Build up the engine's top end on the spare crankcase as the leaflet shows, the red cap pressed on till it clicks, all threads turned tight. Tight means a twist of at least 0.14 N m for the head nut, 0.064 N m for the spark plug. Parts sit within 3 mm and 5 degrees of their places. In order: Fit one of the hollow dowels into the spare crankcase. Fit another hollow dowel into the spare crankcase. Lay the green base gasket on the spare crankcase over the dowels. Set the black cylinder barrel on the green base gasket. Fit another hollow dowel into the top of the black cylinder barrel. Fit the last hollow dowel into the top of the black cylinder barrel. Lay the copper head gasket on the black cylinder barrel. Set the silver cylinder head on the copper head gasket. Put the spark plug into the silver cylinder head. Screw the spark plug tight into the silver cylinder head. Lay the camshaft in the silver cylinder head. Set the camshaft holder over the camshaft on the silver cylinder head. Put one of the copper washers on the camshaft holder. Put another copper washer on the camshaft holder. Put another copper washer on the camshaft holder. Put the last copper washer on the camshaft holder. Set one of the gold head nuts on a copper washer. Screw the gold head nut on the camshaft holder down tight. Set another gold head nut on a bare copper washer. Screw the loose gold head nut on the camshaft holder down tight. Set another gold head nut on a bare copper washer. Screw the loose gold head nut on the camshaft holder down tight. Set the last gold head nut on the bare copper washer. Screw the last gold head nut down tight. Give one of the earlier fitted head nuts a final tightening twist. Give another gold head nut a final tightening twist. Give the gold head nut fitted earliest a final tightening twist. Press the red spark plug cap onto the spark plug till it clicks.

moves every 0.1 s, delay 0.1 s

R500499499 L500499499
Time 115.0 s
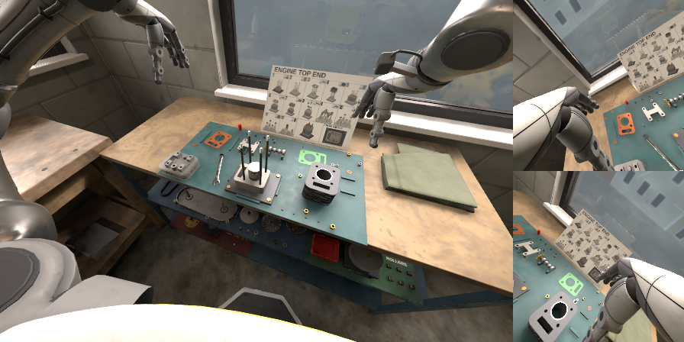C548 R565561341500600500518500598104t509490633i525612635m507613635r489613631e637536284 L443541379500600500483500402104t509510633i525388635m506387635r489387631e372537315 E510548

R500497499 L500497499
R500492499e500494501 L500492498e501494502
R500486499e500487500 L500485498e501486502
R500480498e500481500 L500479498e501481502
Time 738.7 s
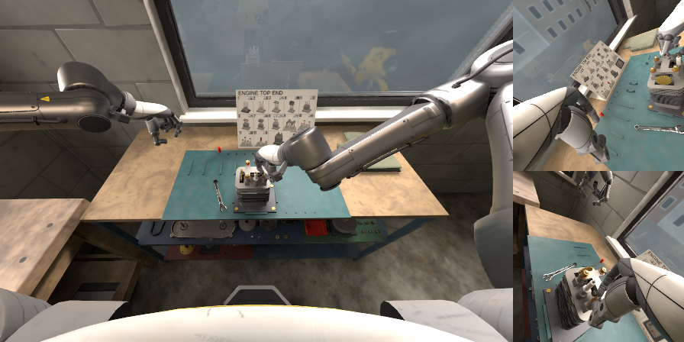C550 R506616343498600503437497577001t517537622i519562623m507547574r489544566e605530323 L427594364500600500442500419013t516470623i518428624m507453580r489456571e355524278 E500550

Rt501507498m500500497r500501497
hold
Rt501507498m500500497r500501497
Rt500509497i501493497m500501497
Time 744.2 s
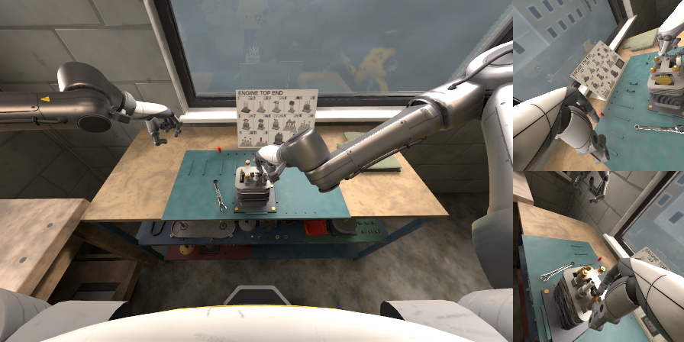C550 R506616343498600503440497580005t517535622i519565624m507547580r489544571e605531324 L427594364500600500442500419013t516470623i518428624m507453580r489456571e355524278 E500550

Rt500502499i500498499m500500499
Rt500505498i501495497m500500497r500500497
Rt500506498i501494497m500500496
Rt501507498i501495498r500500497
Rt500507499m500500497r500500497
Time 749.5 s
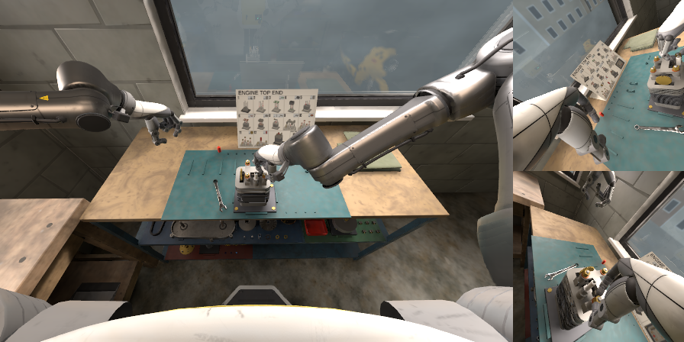C550 R506616343498600503433496574003t517536623i519565624m507547580r489543571e604525323 L427593364500600500442500419013t516470623i518428624m507453580r489456571e355524278 E500550

Rt501507497i501495497m500500496r500500497
Rt501507498r500500497
Rt501508498i501495499m500500497r500500497
Rm500500497r500500497
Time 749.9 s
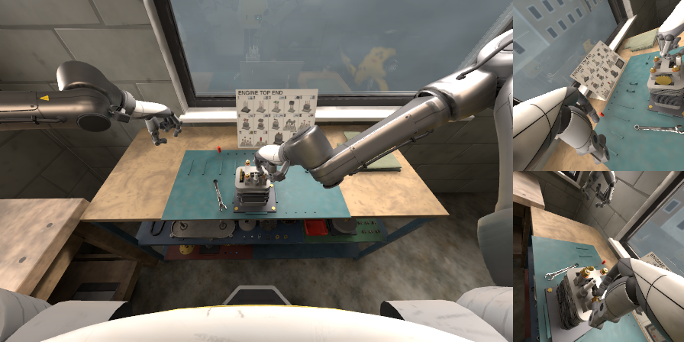C550 R506616343497600503433496575001t518537622i520562622m507547576r489543568e604525323 L427593364500600500442500419013t516470623i518428624m507453580r489456571e355524278 E500550

Ri500496499m500500497r500500497
Rt500507498m500500497r500500497
Rm500500497r500501497
Rt501507498m500500497r500501497
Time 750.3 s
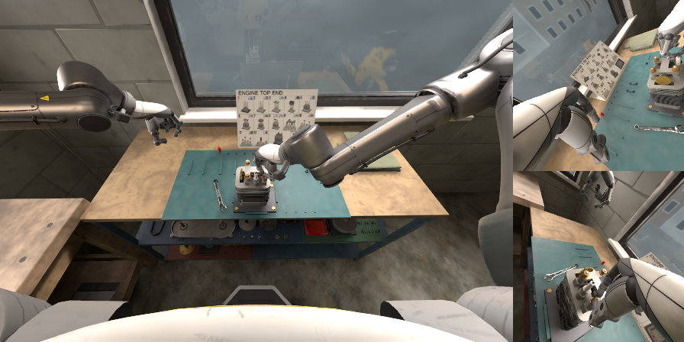C550 R506615343497600503434496575000t518538622i519561622m507547573r489544564e604524323 L427593364500600500442500419013t516470623i518428624m507453580r489456571e355524279 E500550

Rt500507498m500500497r500501497
R500504499499505500500t501510497i501494497m500500497r500501498
R500504499499519499500t501514495i502490495m499500497
R500504498500530499500t501514495m499501497r499502499
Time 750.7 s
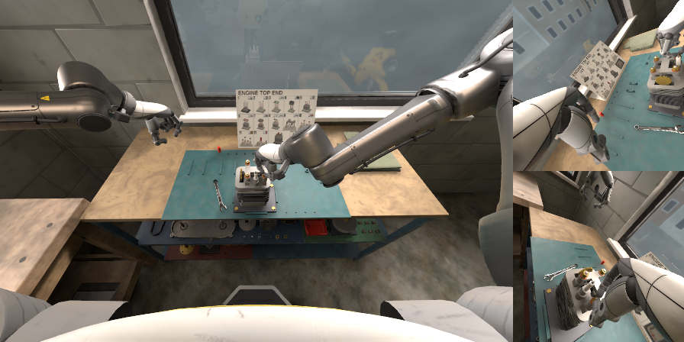C550 R506614343497600502438496579000t518539621i520560621m508548570r489545561e602525324 L427593364500600500442500419013t516470623i518428624m507453580r489456571e355524279 E500550

R500505499500535499500t501514496e469509518
R500506499500535500500t502515495e465508518
R499506498500535500500t502515495e461507517
R499507498500536499500t502516495e458508516
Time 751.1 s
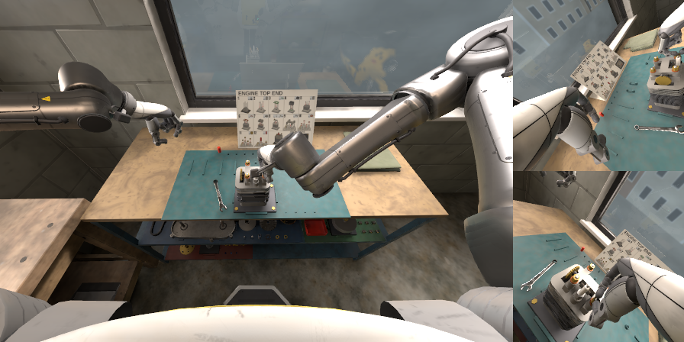C550 R507615343499600503483496598000t518537622i520559620m507549568r489547560e589527331 L427594365500600500442500419014t516470623i518428624m507453580r489456571e355524279 E500550

R498506498500536499500t502516495e457508514
R498506498500536499500t502516495e460509512
R499506499500536499500t502515495e463510510
R499506499499536499500t502515495e466510508
